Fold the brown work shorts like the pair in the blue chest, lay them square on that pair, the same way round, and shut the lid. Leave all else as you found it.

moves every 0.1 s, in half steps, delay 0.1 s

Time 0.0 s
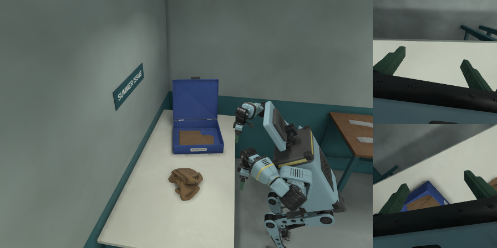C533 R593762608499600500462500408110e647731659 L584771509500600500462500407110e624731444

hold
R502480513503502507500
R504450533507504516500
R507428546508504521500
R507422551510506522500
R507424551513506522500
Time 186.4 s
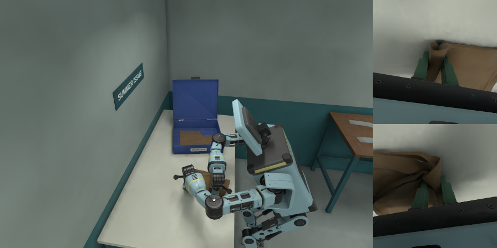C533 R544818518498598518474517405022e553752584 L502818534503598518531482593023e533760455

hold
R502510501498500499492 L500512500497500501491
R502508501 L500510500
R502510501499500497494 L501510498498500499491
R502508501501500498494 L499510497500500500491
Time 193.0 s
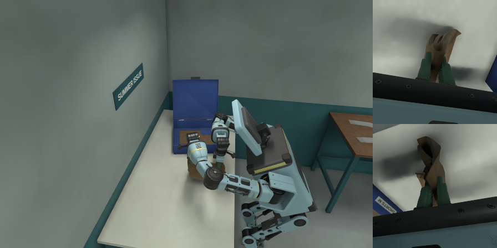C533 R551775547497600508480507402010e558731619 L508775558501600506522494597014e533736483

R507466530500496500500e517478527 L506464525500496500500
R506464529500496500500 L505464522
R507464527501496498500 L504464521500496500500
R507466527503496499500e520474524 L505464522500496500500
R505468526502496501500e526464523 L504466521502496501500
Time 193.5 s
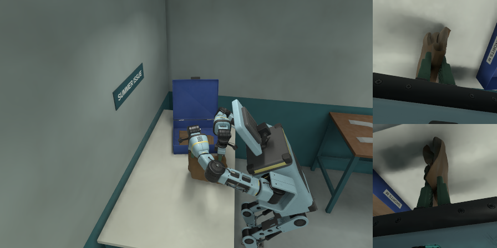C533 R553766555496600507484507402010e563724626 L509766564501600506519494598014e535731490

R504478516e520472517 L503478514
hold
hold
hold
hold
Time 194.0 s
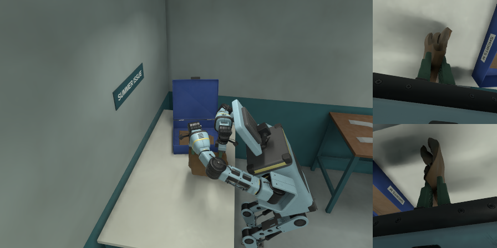C533 R553762558496600508485507401010e567718629 L510762566501600507518493598014e537729494

hold
hold
R500498500
hold
hold
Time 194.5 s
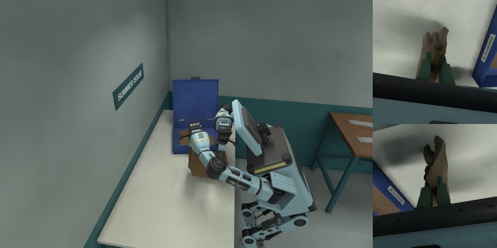C533 R553762558496600508485507401010e567718629 L510762566501600507518493598014e537729494

hold
R503498499 L500496500
R503488499e489514498 L500484500e503486502
R503472499e483520494 L501468498e506470501
R500456500e483512490 L501454498e510460503
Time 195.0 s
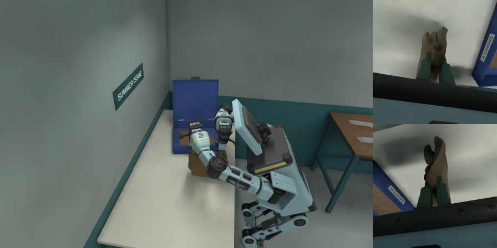C533 R554760558495600508485507401010e566719629 L510760566501600507518493598014e537728494

R500454500500498500500e487500490 L500452500e509462505
R500452500e492488490 L502450501e510458506
R500456500501500503500e498480492 L500454500e510456503
R500460500e500478493 L500460500499500502500e510460503
R503462499e501478494 L500462500e510462503
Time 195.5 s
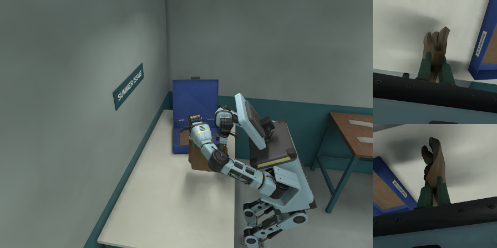C533 R554748558494600508486507401010e563718627 L510747566500600507518493598014e540716495

R503466499e501480494 L502464501e508464502
R500462500e501478494 L500462500e510462503
R500460500e504476493 L500460500e512456503
R500470500499500497500e508480495 L498474499e511460505
R498490499e502498497 L497492501499500497500
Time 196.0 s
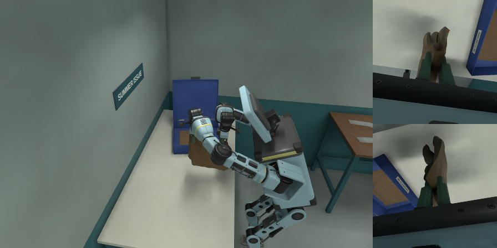C533 R554737557494600508486507401010e564712625 L510737566500600507518493598014e542706496

R497502501 L497504501
R499504502501500498500
hold
R503496499
hold
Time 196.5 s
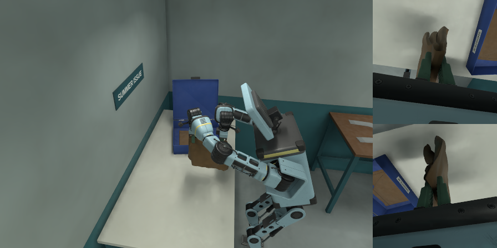C533 R553737558496600508486507401010e564712624 L509738566501600507518493598014e543704497

hold
hold
hold
hold
hold
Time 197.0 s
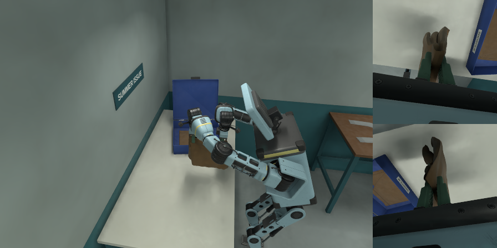C533 R553737558495600508486507401010e564712624 L510737566501600507518493598014e543703497

hold
hold
hold
hold
hold
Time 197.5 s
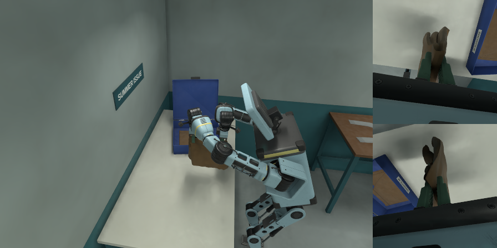C533 R553737558495600508486507401010e564712624 L510737566501600507518493598014e543703497

hold
hold
hold
hold
hold
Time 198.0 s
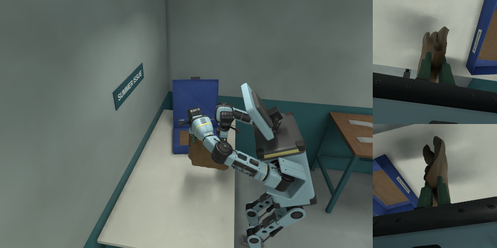C533 R553737558495600508486507401010e564712624 L510737566501600507518493598014e543703497

hold
hold
hold
hold
hold
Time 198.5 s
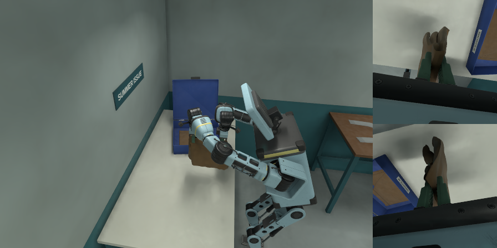C533 R553737558495600508486507401010e564712624 L510737566501600507518493598014e543703497

hold
hold
hold
hold
hold
R495498497500492500500e501492498 L496496488501492498500
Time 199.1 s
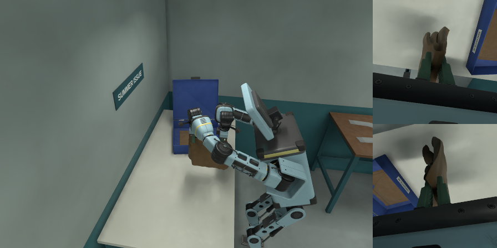C533 R553737558495600508486507401010e564712624 L510737566501600507518493598014e543703497

R489496495500486500500e502484497 L492494474503484499500
R487494494501482498500e502484497 L489494468502482501500
R487494494503482499500e502484497 L489494468502482501500
R486494496502482501500e504480498 L490492470502482501500
R486494496502482501500e504482500 L490494470503482499500
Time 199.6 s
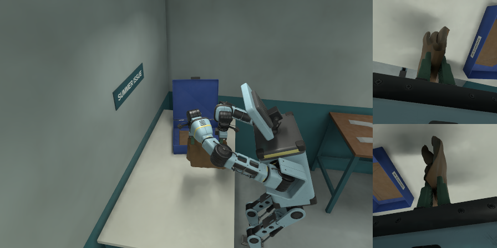C533 R551736557495599509498509400010e564709624 L507736560500600508506492600014e541703490

R486494496502482501500e504482498 L490492470503482499500
R485494493502482501500e503482495 L489494468503482499500
R487496494500482500500e502488497 L489496468502482501500
R487494494500482500500e504484498 L490492470502484501500
R486496496502482501500e503482495 L490496470500484500500
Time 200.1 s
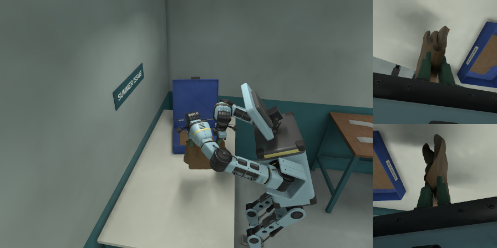C533 R547735555493599509514510402010e565704623 L505735552498599510489490599014e540703481

R487492494502482501500e503484495 L488492469503482499500
R487494494502482501500e505484496 L489494468503482499500
R485494493502482501500e503486495 L489494468502482501500
R486496496503482499500e504482493 L491494469502482501500
R486496496503482499500e505484496 L490494470502482501500
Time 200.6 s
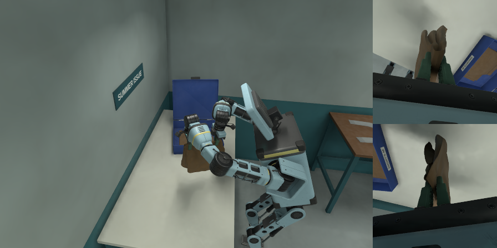C533 R543734554491599509530512405009e566700621 L502734544496599511474488596014e539703474

R486494496502482501500e505484496 L488492469503482499500
R487496494502482501500e503488495 L490496470501482498500
R487492494502482501500e504484493 L491492469502482501500
R489496495500484500500e503488495 L492496471502484501500
R492496498500490500500e502492497 L493496481
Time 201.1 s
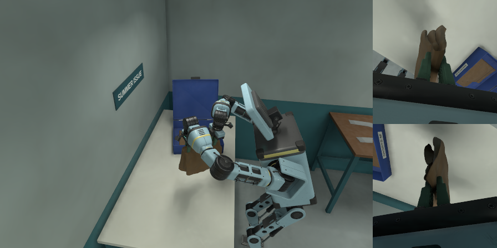C533 R539733553489599510546514412008e567696620 L499732536494599512458486590014e540702466

Re501496498 L497498493500496500500
hold
hold
hold
B501499499
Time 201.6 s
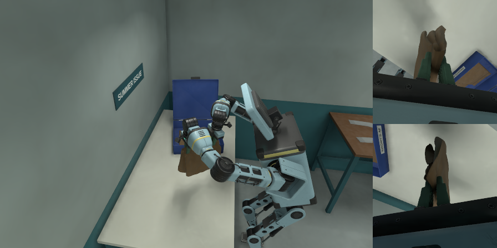C533 R538732553488599509549514414008e568695620 L498732533493599512454486588014e540702464

L500498500 B504496494
B508490488
B513485483
B517480478
B520476473
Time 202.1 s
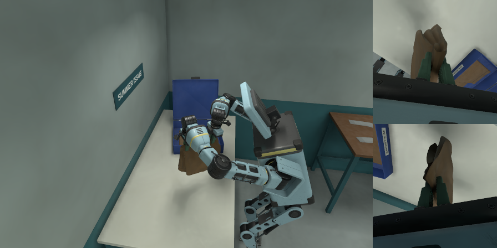C533 R537732559489599510547514413008e568695626 L496732541493599513457486589014e535702472

B523472468
B526469464
B528466461
B530463459
B531462457
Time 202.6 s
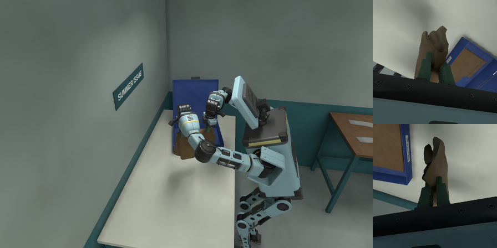C533 R532732590490599511536514408008e571695652 L489732577495599513468486594014e520702503

B531461456
B531461455
B531461456
B530462458
B529464460
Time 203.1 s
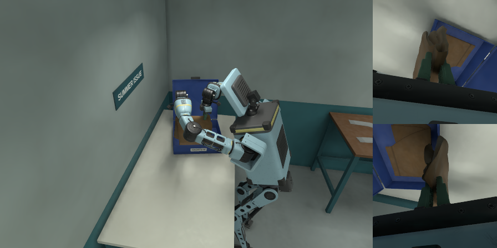C533 R531732632492599512520514403008e579695686 L487732626497599514484486598014e505702547

B527467462
B525471466
B522474470
B518478474
B515482479
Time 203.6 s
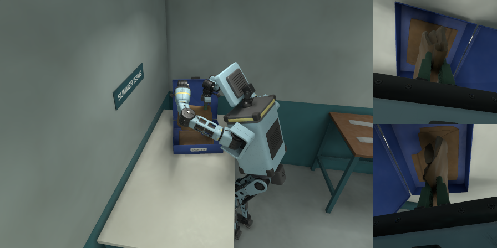C533 R535732666493599513507513401008e591695713 L491732666499599514497486599014e498702586

B511487485
B507492491
hold
hold
R500498496
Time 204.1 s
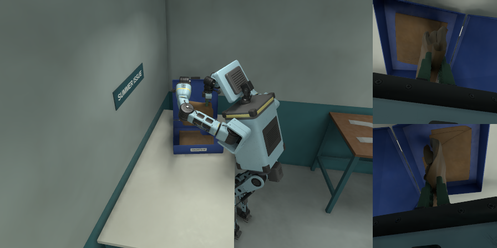C533 R538732678494599513502513401008e596695723 L494732681499599514502486599014e497702600

hold
hold
hold
hold
hold
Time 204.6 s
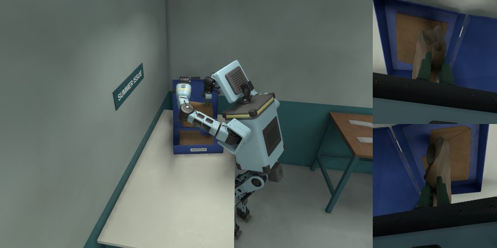C533 R538732678494599513502514401008e596695722 L494732680499599514502486599014e497702599

hold
L500500500
hold
hold
hold
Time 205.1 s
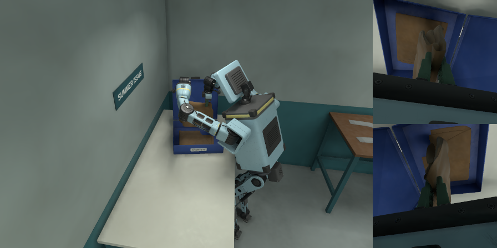C533 R538732677494599513502514401008e596695722 L494732680499599514502486599014e497702600

hold
hold
hold
hold
hold
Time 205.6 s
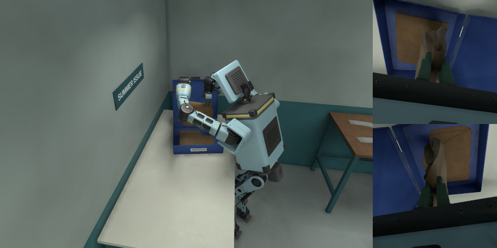C533 R538732677494599513502514401008e596695722 L494732680499599514502486599014e497702600

hold
hold
hold
hold
hold
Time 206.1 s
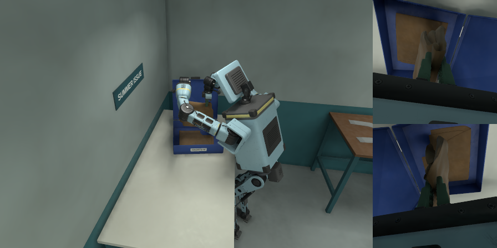C533 R538732677494599513502514401008e596695722 L494732680499599514502486599014e497702600

hold
hold
hold
hold
hold
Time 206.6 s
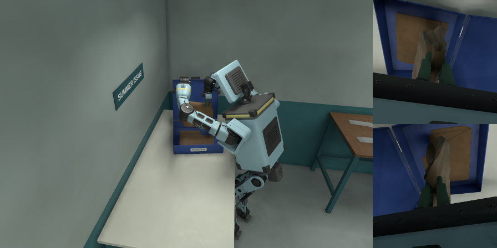C533 R538732677494599513502514401008e596695722 L494732680499599514502486599014e497702600

hold
hold
hold
hold
hold
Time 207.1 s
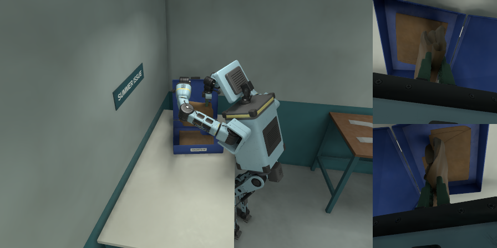C533 R538732677494599513502514401008e596695722 L494732680499599514502486599014e497702600

hold
hold
hold
hold
hold
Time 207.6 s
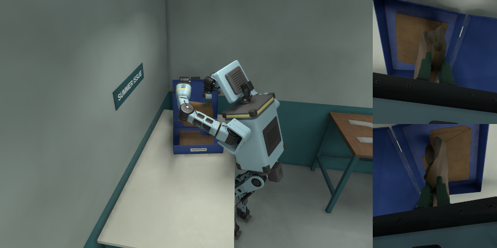C533 R538732677494599513502514401008e596695722 L494732680499599514502486599014e497702600

hold
hold
hold
hold
R499510513e510494506 L499510513
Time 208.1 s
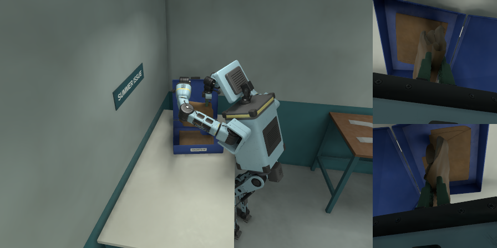C533 R538732677494599513502514401008e596695722 L494732680499599514502486599014e497702600

R498522527503500499500e519490511 L498520527
R497526536e518500516 L497526536502500501500
R499526537e515510518 L497526536
R498526534502500501500 L498526534503500499500
R499524532 L499524532
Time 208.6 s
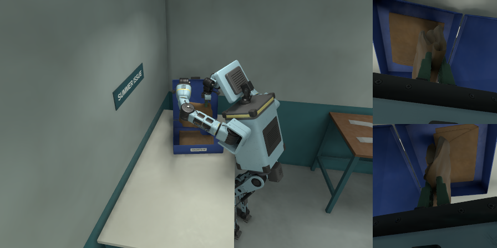C533 R537737684494599515503515401008e599695725 L493737687499599515502485599014e499705605

R499526532503500499500 L497526531503500499500
R498524534 L496524533
R496526533503500499500 L498524534502500501500
R497526531 L497526531502500501500
R499524525503500499500 L497526524503500502500
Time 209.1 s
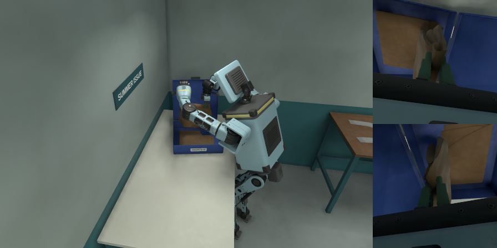C533 R537744693494598517503517401008e602699729 L492744696500599516502484599014e502708612

R500524516 L500524516
R501526510502500501500 L500524512503500499500
R502526513502500501500 L500524512503500499500
R502526513503500499500 L500526512503500499500
R500526512503500499500 L500526512
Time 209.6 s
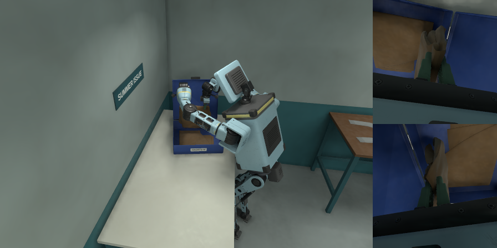C533 R536751698494598518503518402008e603703732 L492751700500598519502481598014e503712615

R500524512503500499500 L500524512502500501500
R501524510503500499500 L501524510503500502500
R501524503 L502524504
R500524496502502501500 L499522497503500499500
R500522493 L500520493
